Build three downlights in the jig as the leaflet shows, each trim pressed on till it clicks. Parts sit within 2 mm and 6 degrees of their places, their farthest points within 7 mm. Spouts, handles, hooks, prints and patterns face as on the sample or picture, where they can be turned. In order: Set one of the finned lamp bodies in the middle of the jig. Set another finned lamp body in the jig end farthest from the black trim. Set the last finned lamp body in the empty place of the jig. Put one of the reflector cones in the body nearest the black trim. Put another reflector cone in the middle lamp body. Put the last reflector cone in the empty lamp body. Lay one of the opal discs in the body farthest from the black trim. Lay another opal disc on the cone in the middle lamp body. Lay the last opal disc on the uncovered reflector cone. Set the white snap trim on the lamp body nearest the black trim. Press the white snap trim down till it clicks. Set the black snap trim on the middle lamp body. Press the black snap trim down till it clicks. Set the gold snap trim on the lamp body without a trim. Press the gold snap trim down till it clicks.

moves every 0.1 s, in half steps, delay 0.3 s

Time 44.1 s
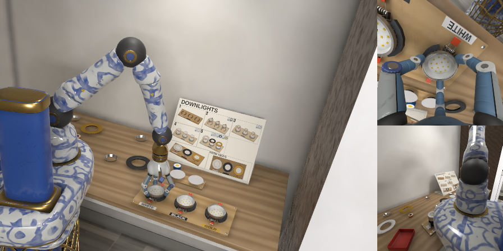C526 R498713531500600500406500533066t500458646i535520646m464520646e466576525

Rt500499500i501501500m499501500
Rt500498500i501501500m499501500
Rt500498500i502501500m499501500
Rt500496500i504502500m496503500
Ri504502500
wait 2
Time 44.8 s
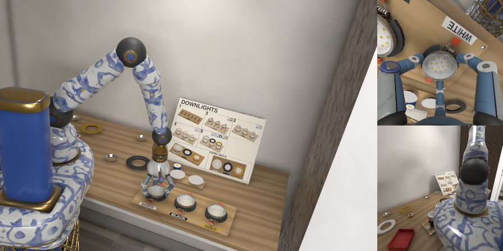C526 R498713530500600500406500533072t500455646i538522646m462521646e466576525

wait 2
R500486500
R500470500500502500500t500501500i499500500m501500500
R495448506500506500500
R490436517500510500500t500502500m502499500
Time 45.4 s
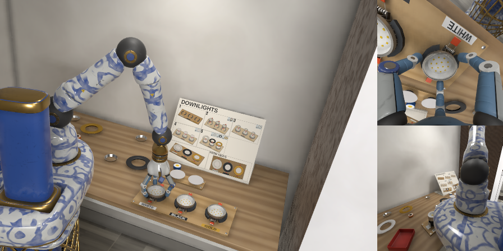C526 R498713530500600500406500533079t500452646i541523646m459524646e466576525

R476442536498514501500t500504500i494497500m506496500
R461458556498516501500t500502500i498499500m502499500
R446478574500516500500t500504500i495497500m504497500
R435494581501516502500t500509499i490494498m510494498
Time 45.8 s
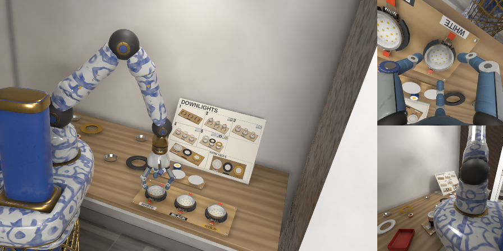C526 R497703532501600500407500537078t500453646i541523646m459524646e458569525

R429500583501516502500t500501500i500500501m500500501
R426500583500516500500t500500501i501501501m499501501
R425500581500514500500t500496501i505503501m496503501
R424500579501512502500t500499500i501501500m499501500
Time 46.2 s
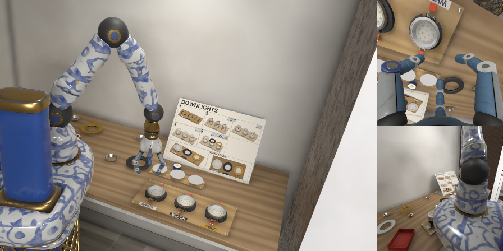C526 R486698547501600500412501548066t500458646i535520646m465520646e449564534

R422500578501512502500
R419500576501512502500m501499500
R417498574501514502500t500505500i494496499m506496499
R418500571501516502500t500502500i498499500m502499500
